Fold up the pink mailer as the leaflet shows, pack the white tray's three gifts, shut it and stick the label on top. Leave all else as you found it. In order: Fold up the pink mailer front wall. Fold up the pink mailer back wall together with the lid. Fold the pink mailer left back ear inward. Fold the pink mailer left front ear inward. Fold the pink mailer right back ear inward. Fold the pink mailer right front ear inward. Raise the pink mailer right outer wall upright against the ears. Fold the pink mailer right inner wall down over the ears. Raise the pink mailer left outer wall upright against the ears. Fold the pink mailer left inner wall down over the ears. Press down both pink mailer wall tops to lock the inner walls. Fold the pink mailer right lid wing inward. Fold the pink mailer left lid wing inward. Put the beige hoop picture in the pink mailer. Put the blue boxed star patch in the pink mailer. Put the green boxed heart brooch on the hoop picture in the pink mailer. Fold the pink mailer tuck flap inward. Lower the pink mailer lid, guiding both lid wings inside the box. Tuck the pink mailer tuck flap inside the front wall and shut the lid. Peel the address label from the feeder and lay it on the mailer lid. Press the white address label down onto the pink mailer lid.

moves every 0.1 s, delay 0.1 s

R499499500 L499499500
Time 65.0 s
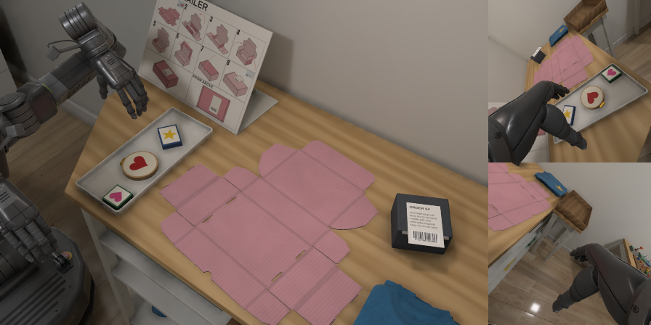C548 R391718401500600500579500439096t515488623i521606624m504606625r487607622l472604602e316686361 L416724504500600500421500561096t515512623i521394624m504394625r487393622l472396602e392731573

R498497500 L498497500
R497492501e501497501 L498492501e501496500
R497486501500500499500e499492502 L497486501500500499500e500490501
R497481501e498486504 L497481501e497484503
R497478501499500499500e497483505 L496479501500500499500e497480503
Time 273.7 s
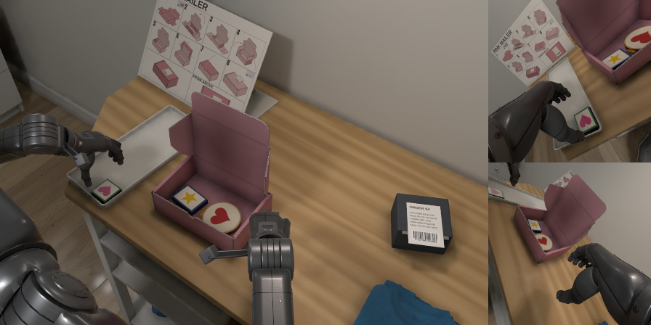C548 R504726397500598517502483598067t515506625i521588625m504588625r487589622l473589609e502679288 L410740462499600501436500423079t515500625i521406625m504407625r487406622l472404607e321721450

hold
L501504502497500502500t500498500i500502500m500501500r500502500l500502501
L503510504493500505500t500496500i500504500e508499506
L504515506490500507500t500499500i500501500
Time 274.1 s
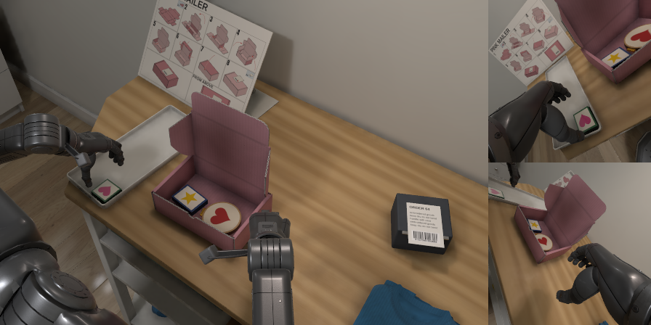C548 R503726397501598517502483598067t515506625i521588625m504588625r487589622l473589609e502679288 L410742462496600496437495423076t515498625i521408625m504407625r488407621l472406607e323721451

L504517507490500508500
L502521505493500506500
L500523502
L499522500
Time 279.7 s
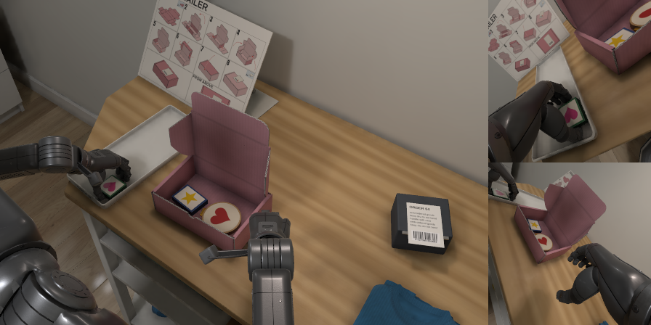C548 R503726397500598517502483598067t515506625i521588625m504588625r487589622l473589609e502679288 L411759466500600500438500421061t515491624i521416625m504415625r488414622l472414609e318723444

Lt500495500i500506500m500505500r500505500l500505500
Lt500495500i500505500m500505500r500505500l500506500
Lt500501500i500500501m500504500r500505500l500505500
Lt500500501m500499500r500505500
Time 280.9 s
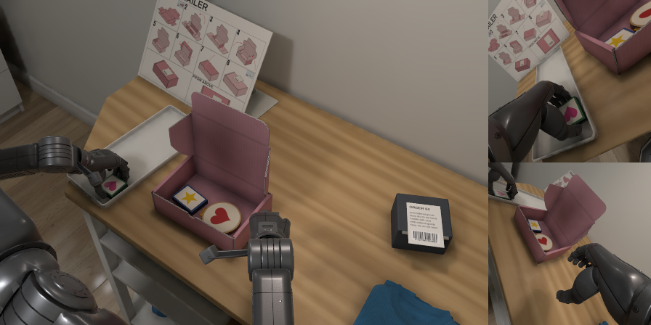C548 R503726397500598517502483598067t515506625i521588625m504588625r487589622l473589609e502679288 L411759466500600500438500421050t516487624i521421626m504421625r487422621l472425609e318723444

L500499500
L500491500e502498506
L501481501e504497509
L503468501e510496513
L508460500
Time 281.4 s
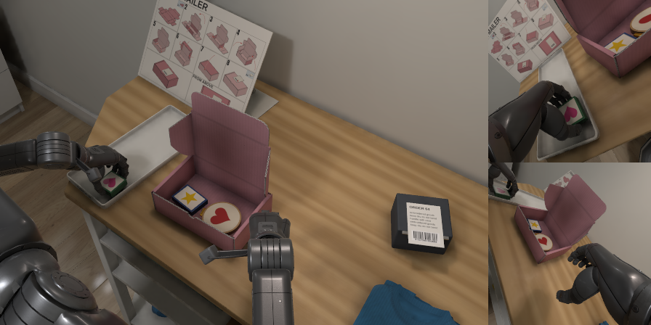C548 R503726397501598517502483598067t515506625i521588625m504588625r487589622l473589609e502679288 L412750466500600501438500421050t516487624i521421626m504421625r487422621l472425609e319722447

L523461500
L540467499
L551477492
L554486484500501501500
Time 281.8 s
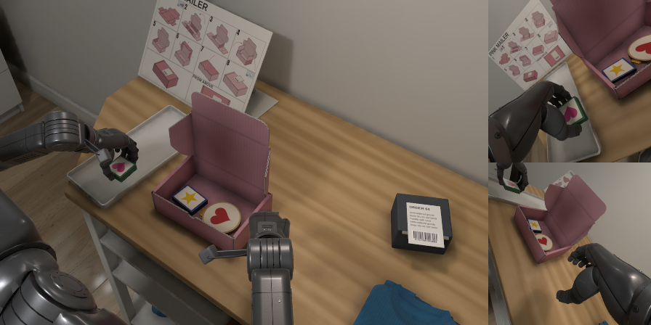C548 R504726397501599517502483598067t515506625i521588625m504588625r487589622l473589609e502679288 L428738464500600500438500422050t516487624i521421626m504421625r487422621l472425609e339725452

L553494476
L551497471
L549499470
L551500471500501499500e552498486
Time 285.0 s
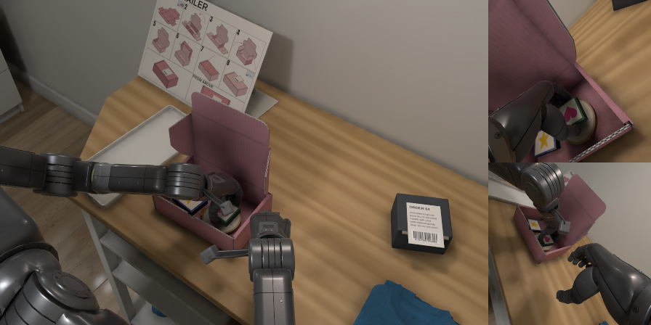C548 R504726397500599517502483598067t515506625i521588625m504588625r487589622l473589609e502679288 L484756442500600500437500423050t515487624i521421626m504421625r488422622l472425609e392721442

L499503500
L499501500
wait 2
Rt500504500i500494500m500494501r500494500l500496500 Lt500492500i500504500m500502500r500502500
Rt500510500i500489500m500489501r500489500l500490500 Lt501500500i500500501m500501500r500501500
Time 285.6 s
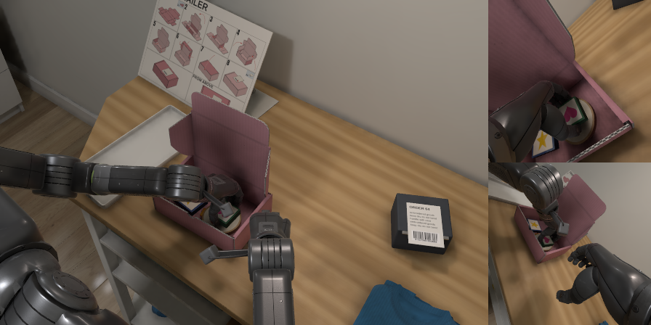C548 R504726397500598517502483598067t515506625i521588625m504588625r487589622l473589609e502679288 L484756442500600501437500422051t515487624i521421626m504421625r488422622l472425609e392721441

Rt500510500i500488500m500488500r500488500 Lt500501500i500499500m500499500r500499500l500499500
Rt500510500i500490500m500493500r500494500l499495498 Lt500501500i500498500m500498500r500498500l500498500
Rt500503500i500495500m500494500r500495500 Lt500501500i500497500m500497500r500497500l500497500
Rt500503500i500497500r500496500l500496500 Lt500502500i500496500m500497500r500497500l500496500
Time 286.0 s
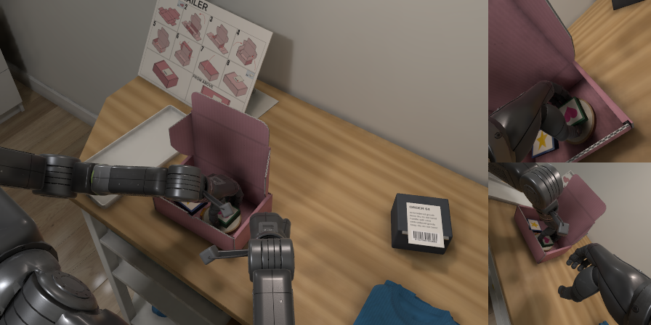C548 R504726397500598517502483598041t515518625i520574625m504575626r487576622l472578609e502679288 L484756442500600501437500423054t516489625i521420626m504419625r488420622l472423609e392721441

Ri500498500m500499500 Lt500509500i500490500m500492500r500491500l500488500
Rt501513498i500493499m500497499 Lt499516499i500486499m500485500r500486500l500483497
Rt500503499i500498499m500499499 Lt499517499i500490500m500484500l500487497
Rt500499500i501502500m500500499 Lt499512499m500492500
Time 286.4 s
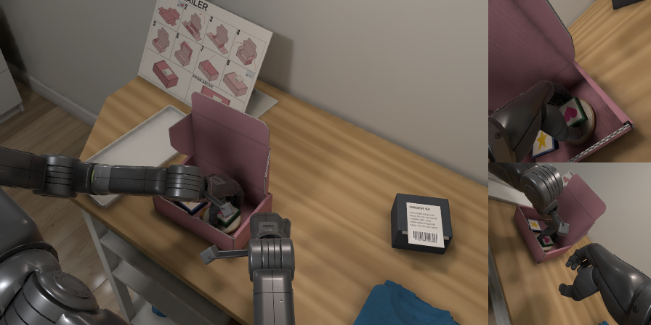C548 R504726397500599517502483598031t515525624i520569625m504572625r487573622l473575609e502679288 L484756442500600500437500422077t515499624i521408625m504408625r487408622l472408608e392721441

Rm500501501 Li500499500m500499500
Rm500501501 Lt500501500m500503500
Lt501499500
Lt501497500
Lt501496500
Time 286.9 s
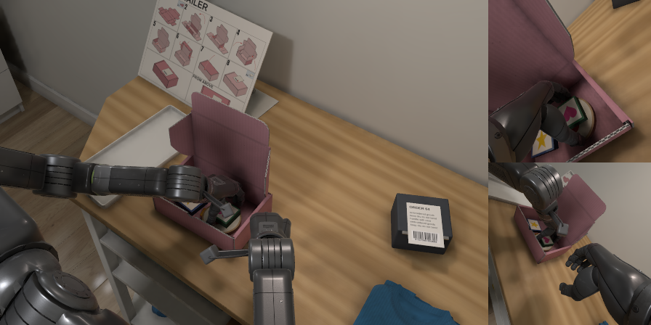C548 R504726397500599517502483598037t515521624i521572625m504573626r487573622l473575609e502679288 L484756442500600500437500423084t515504624i521405625m504405625r487405622l472404607e392721441

Lt500496501
L499497501t500497501
L499494500t500497501
L498485500
L496475500
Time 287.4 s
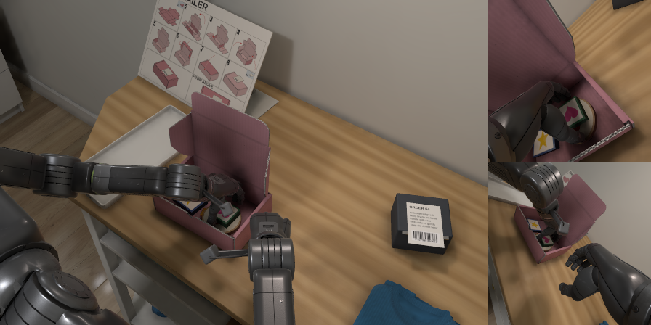C548 R504726397500599517502483598037t515521624i521572625m504573626r487573622l473575609e502679288 L484754442500600500437500422081t515502625i521405625m504405625r487405622l472404607e392721442

L493462501500502499500
L488453503499505499500
L484452507498510498500e492489523
L480461511498515497500
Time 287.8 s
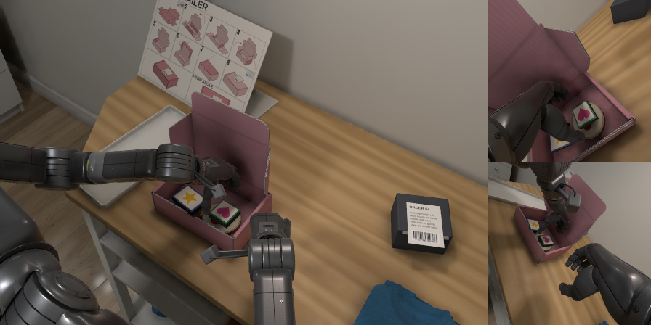C548 R504726397500598517502483598037t515521624i521572625m504573626r487573622l473575609e502679288 L479735444502600499430501429081t515501625i521405625m504405625r488405622l472404607e391717447

L479469514497518496500
L479473514497519496500
R493500505499502501500 L480473514497519496500
R484503514497506501500 L480473513497520495500
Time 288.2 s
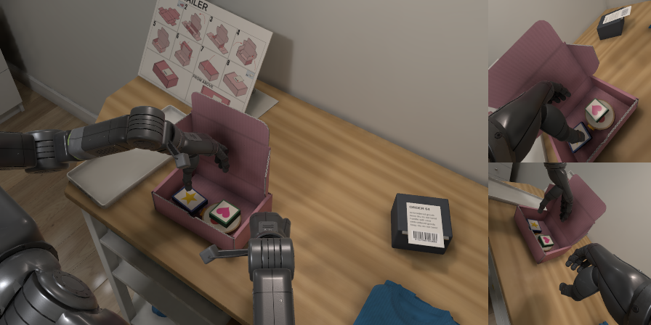C548 R503726398500599517503483599037t515521624i521572625m504573626r487573622l473575609e502680288 L472726448506600495415503447081t515501625i521405625m504405625r488405622l472404607e380715457

R472506526495510501500 L480473514496520495500
R464508536494514501500 L480473514496519496500
R459509541493516501500 L482468514497517496500
R457509542492517501500e498544574 L486459514498515495500
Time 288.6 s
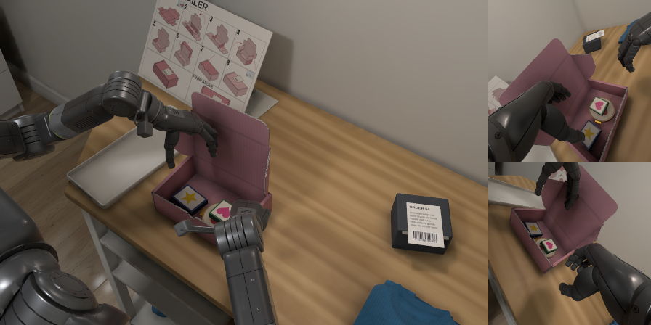C548 R488730412500600507523493597037t515521624i521572625m504573626r487573622l473575609e503696307 L464712454511599488404507474081t515501625i521405625m504405625r488405622l472404607e371711465

R459513541493516501500 L491450512498511495500
R465521538495513501500 L498445509499506496500
R475527527496508501500 L505447511500502497500
R487525513 L513452518
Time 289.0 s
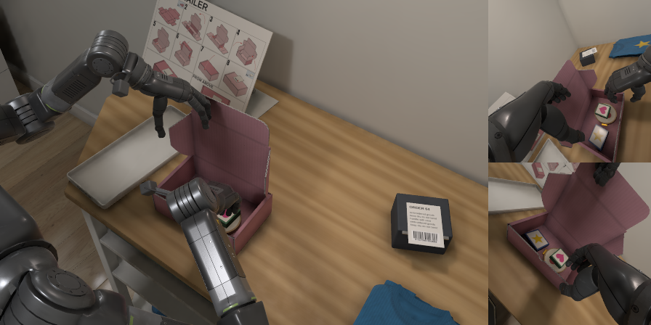C548 R476738425499600501537500593037t515521624i521573625m504573626r487573622l473575609e498710332 L463694458515598486402512482081t515501625i521405625m504405625r488405622l472404607e375701471

R497520502 L520470527500500499500
R500519498 L525493535500500499500
R500517498 L522514532
R499514499 L513525520
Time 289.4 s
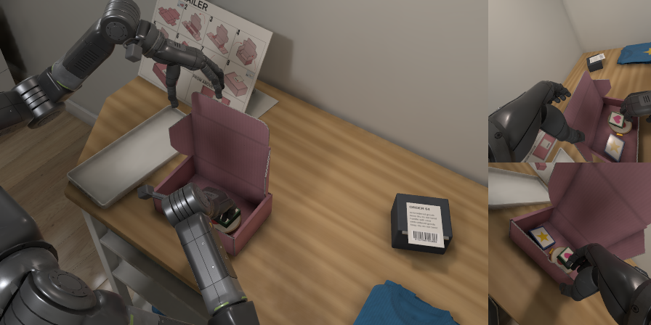C548 R475747425499600500538500593037t515521624i521573625m504573626r487573622l473575609e496713331 L473690472516598485403513482081t515501625i521405625m504405625r488405622l472404607e380694473

R499507500 L504522508
L499512502
hold
hold
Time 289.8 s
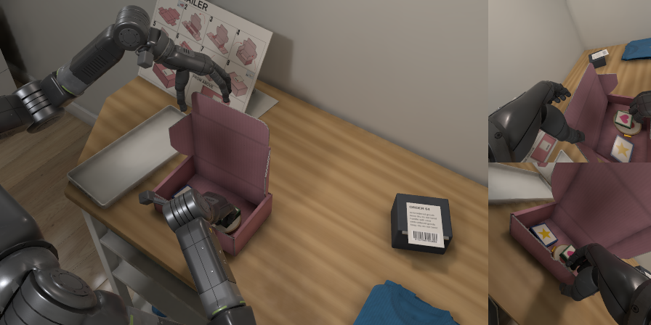C548 R475748425499600500538500593037t515521624i521573625m504573626r487573622l473575609e495714330 L473694473516598486403514482081t515501625i521405625m504405625r488405622l472404607e379697472

hold
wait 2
L500499499
L500499498
hold
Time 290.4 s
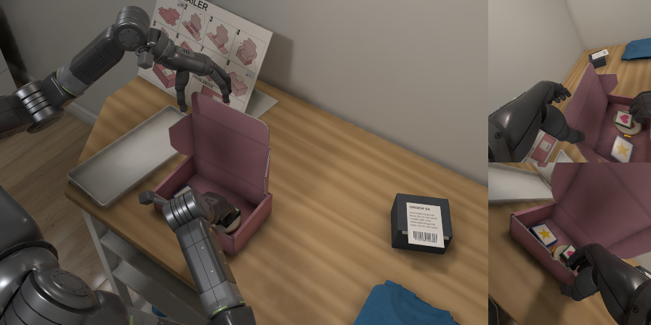C548 R475748425499600500538500593037t515521624i521573625m504573626r487573622l473575609e495714330 L474695473516598486403513482081t515501625i521405625m504405625r488405622l472404607e379697472

hold
hold
Rt500505500i500496500m500494500r500495500l500496500
R499500500
Rt500505500i500496500m500494500r500495500l500495500
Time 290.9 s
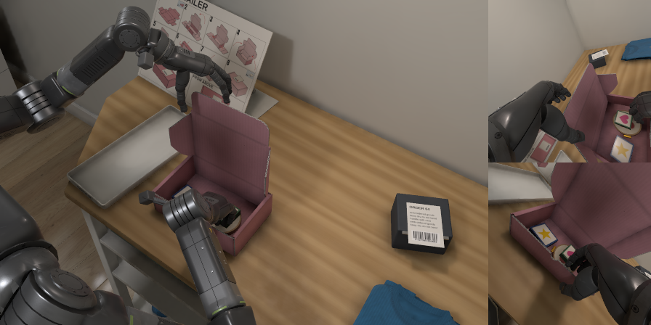C548 R475748426499600500538500593030t515524624i521570625m504568626r487569622l473572609e495714330 L474695473516598486403513482081t515501625i521405625m504405625r488405622l472404607e379697472

R499500500t500505500i500496500m500494499r500495500l500495500
Rt500504500i500496500m500494500r500495500l500495500
Rt500504500i500496500m500495500r500495500l500495500
Rt500504500i500496500m500495500r500495500l500495500
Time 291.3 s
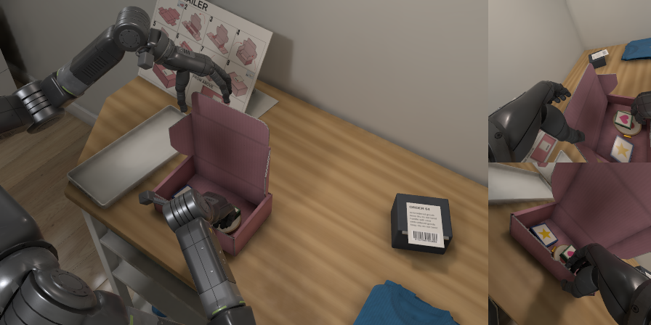C548 R475748426499600500538500593018t515530624i521564625m504561626r487563622l473565609e495714330 L474695473516598486403513482081t515501625i521405625m504405625r488405622l472404607e379697472

Rt500504500i500496500m500494500r500495500l500495500
Rt500505500i500495500m500495500r500495500l500495500
Rt500505500i500495500m500495500r500495500l500495500
Rt500505500i500495500m500494500r500495500l500495500
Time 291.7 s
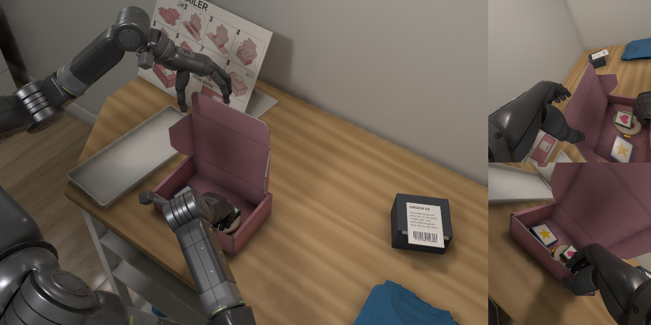C548 R475748426499600500538500593006t515536625i521559625m504554626r487556622l473559609e495714330 L474695473516598486403513482081t515501625i521405625m504405625r488405622l472404607e379697472

Rt500505500i500495500r500495500l500495500
Rt500505500i500495500m500499499r500495500l500495500
R499499499500501499500t500505500i500495500m500501499r500497500
R497499499500502499500t500507497i499496498m500496498r500495500l500495500
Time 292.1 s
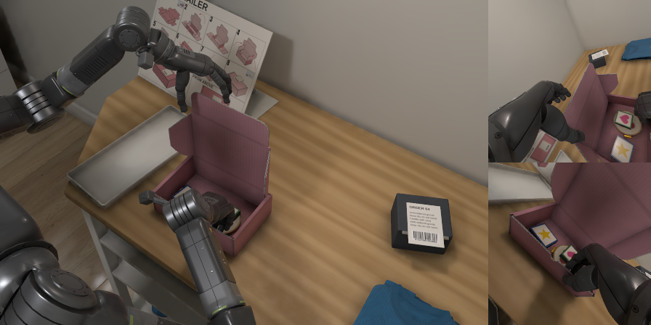C548 R475748426500600500538500592000t516539625i522555626m504553625r487551622l473553609e495714330 L474695473516598486403513482081t515501625i521405625m504405625r488405622l472404607e379697472

R494499498500504500500t502520491i499490495m500492497
R491499497500505500500t504531484i498483492m501489496
R490498497500506500500t504533482i498482491m501490495r501495497
R490497498500505500500t504532483i499482492m501489495r501494497l500499500
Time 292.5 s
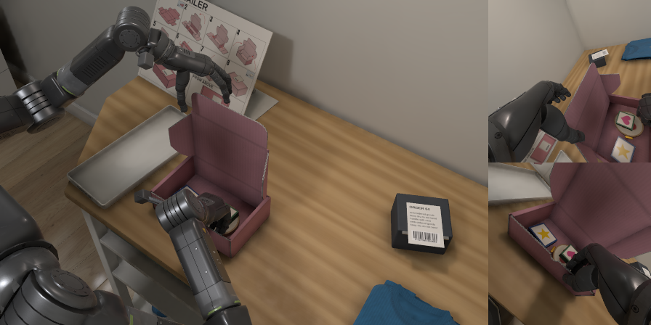C548 R472748425500600500545500589000t518541624i526554625m504550625r487547621l473550609e493716332 L474695473516598486403513482081t515501625i521405625m504405625r488405622l472404607e379697472

R492498498500504500500t503532483
R495499498500503500500r501497499
R498501499t501532483r502496498
R500502500
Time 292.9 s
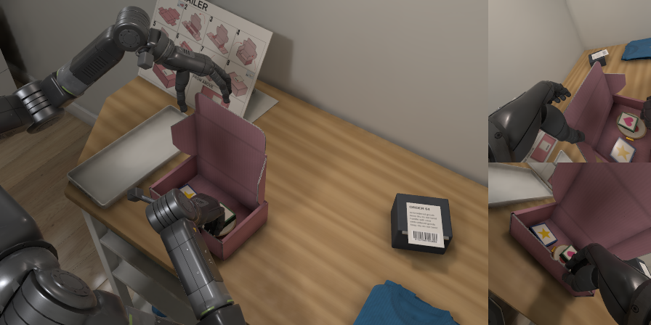C548 R470748424500600500548500588000t517541624i522554625m504550626r488547621l473549609e491717333 L474695473516598486403513482081t515501625i521405625m504405625r488405622l472404607e379697472

R500502500
R500502499
hold
hold
Rt500532483i497482491m501490494r500498499 L497500496500503500500
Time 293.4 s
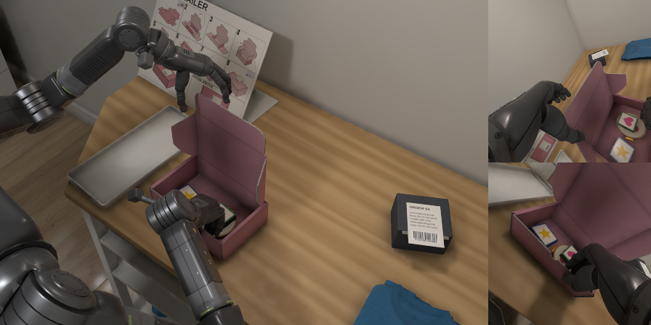C548 R470748425500600500548500588000t517541624i522554625m504550626r488547621l473549609e491717332 L474695473516598486403513482081t515501625i521405625m504405625r488405622l472404607e379697472

L495501492500506499500
L493503488500509499500
R499502499 L490503485500510500500
L487502483500507500500
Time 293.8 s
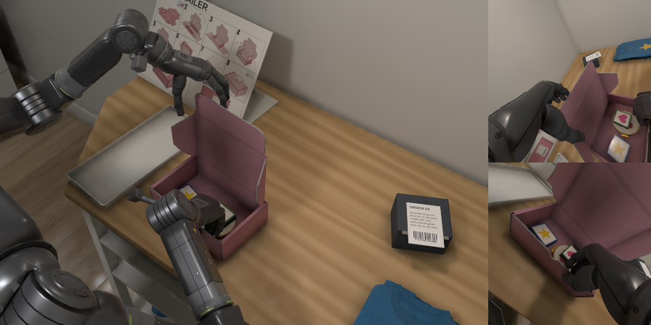C548 R470748425500600500548500588000t518541624i525554625m504550625r488547621l473549609e491717332 L471696468515598484401514492081t515501625i521405625m504405625r488405622l472404607e378698471

L485501483
L484501483
L484501483i500501500
L483502482
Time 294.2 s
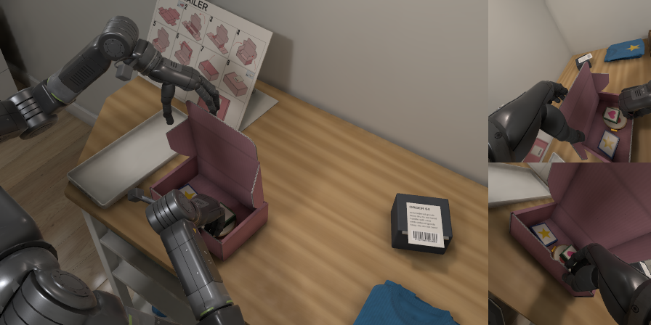C548 R470748425500600500548500588000t518541624i525554625m504550625r488547621l473549609e491718333 L464697461515598484401515495081t515501625i521405625m504405625r488405622l472404607e373702471

L483503482
L484505483
L485507483500501499500i500502500
L485509484
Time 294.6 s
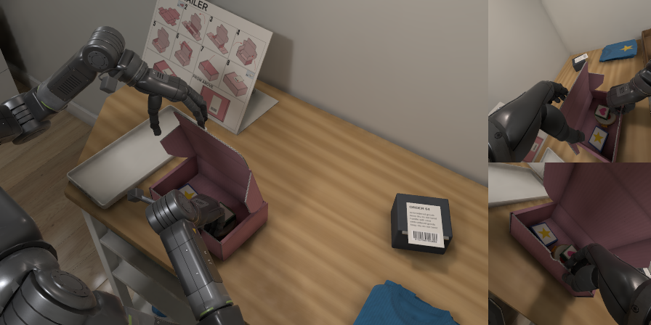C548 R470748424500600500548500588000t518541624i525554625m504550625r488547621l473549609e491718332 L458699454516597484401516495081t515501625i521405625m504405625r488405622l472404607e368705470

L484509484
Rt499532483i495481491m501490494r501497499 L485511485499500499500i500503501
L487515486499500499500i501504501
L489519488500500497500
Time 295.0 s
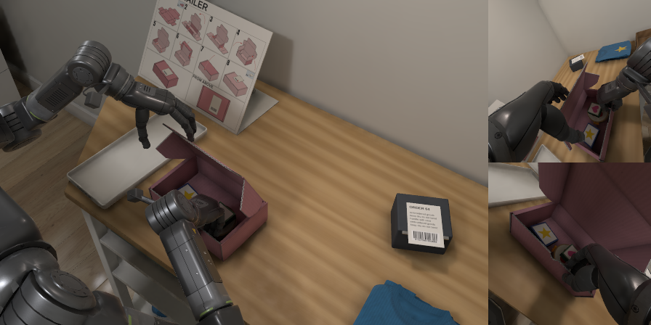C548 R470748424500600500548500588000t517541624i521554625m505550625r488547621l473549609e491718332 L453703449519597484402518495083t515501625i520402625m504405625r488405622l472404607e362710468

L492522490500501495500i501507502
Ri500483492 L494526493500501493500
R501502500 L496528496500501491500i501508501
L498529498501501491500
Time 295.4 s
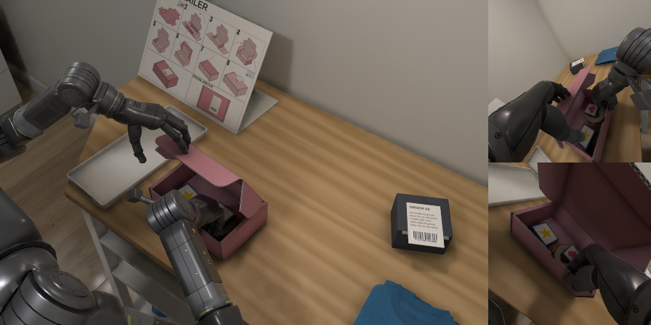C548 R470748425500600500548500588000t517541624i517553624m505550625r488547622l473549609e491717332 L451711446533593485406533495083t515501625i521407626m502400624r487404622l472404607e351718462

L500530499501501491500i500505500m502505501
L504529502500501491500m502508501
Rt499531484m500488494 L508530506499501492500i500497500m501508501r500505501
L513528511499501492500i500496500r499508502
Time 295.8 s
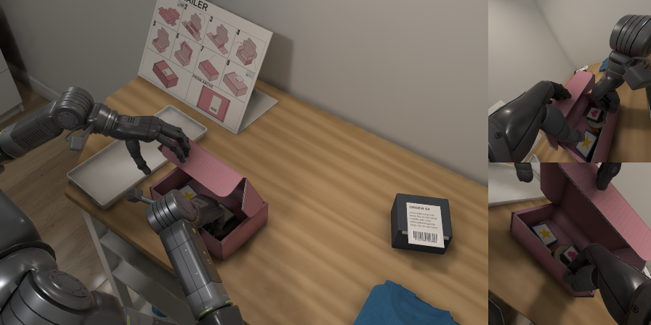C548 R470748424500600500548499588000t517541624i517553625m505551625r488547622l473549609e491717333 L452718447547587486412547496078t515501625i521409626m504407625r490398620l472404607e340724454

L515525514499500493500m500499500r498510502
L514518513499500494500r498510502
Rt498531483 L510511510499500495500r497507501
L506506506r497505501l501501500
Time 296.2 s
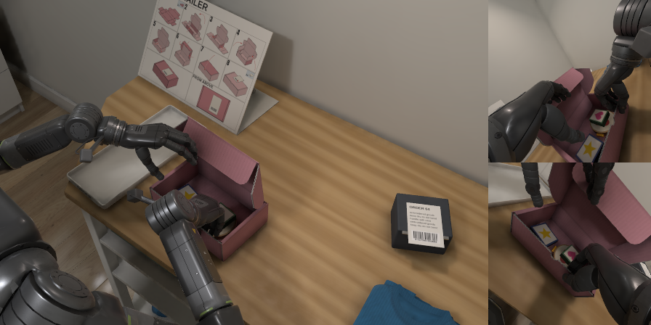C548 R470748424500600500548500588000t517541624i517553625m505551625r488547622l473549609e491718332 L457725451556581485418557497080t515501625i521406626m504406625r488407622l472404607e338726451

L502502503l501500500
Rt497531484m500488493 L498495499500499504500r499500500
L494489495499499507500r500496500l499500500
L492481491499500510500r501495499l499501501
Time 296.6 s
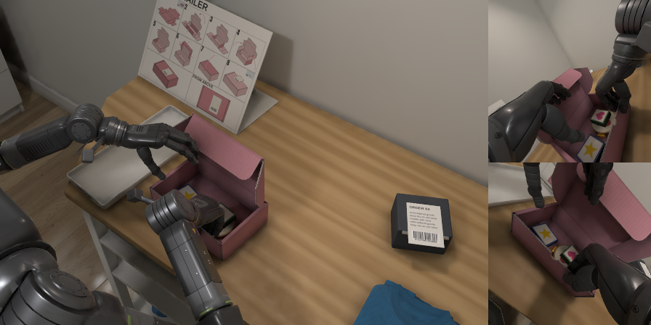C548 R470748425500600500548500588000t516541624i517553625m502550625r488547622l473549609e491718333 L456723450553584486415553496080t515501625i521406626m504406625r487409622l473403606e339725452

L492476491499500511500r501495499
L497471495500500510500l499502501
Rt497531484i503482492m504488493 L502469500500500508500r500497500
L505469504499500507500
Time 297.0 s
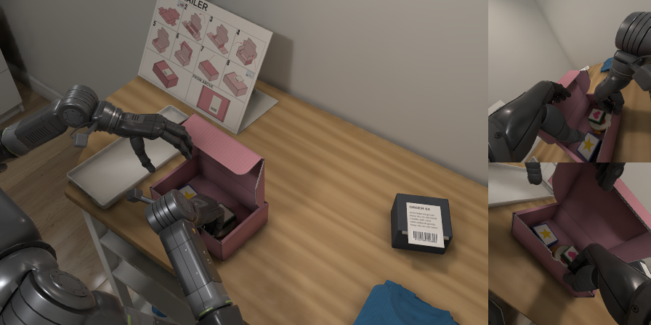C548 R470748425500600500548500588000t516541624i517554625m502550625r488547622l473549609e491718333 L454713448542590485409542496080t515501625i521406626m504406625r488405622l472405607e346721459

L505470506499500506500
Ri500483492 L505475505500500505500l500499500
L504480504500500503500
L502489502
